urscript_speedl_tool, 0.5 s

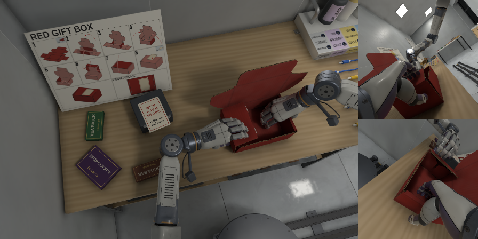R 357 901 350, 7 100 3, -96 8 -27, 66, tips 15 6 125, 21 87 125, 4 88 125, -12 88 122, -27 90 109. L 186 838 266, 70 68 20, -66 73 -19, 58, tips 15 -10 124, 21 -84 125, 4 -84 125, -13 -84 121, -27 -86 109. Base. Camera 921, 0 93 37, 100 0 0

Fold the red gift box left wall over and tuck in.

speedl(in_tool([0.000, 0.000, 0.000, 0.00, 0.00, 0.00]), a=5) # right
rq_move(72) # right
set_thumb([0.000, 0.000, 0.000]) # right
set_index([0.000, 0.000, 0.000]) # right
set_middle([0.002, 0.000, 0.000]) # right
set_ring([0.000, 0.000, 0.000]) # right
set_little([0.000, 0.000, 0.000]) # right
speedl(in_tool([0.002, -0.013, 0.039, -0.50, 0.00, 0.00]), a=5) # left
rq_move(87) # left
set_thumb([0.000, 0.005, 0.000]) # left
set_index([0.000, -0.004, 0.000]) # left
set_middle([0.000, -0.008, 0.002]) # left
set_ring([0.000, -0.004, 0.000]) # left
set_little([0.000, -0.003, 0.000]) # left
set_base([0.000, 0.000, 0.000])
